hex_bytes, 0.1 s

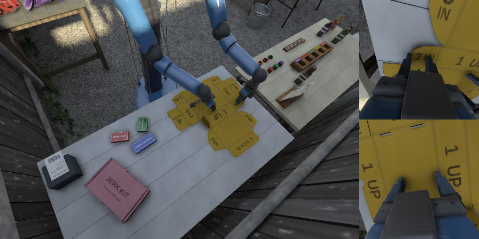R 256 873 536, 37 90 25, 56 0 -83, 81. L 462 866 572, -4 100 -4, -82 -6 -57, 38. Base. Camera 893, 7 90 43, 100 -8 0

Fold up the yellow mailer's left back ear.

8008008008008008002507FD84278C7CD8008009D7800800800
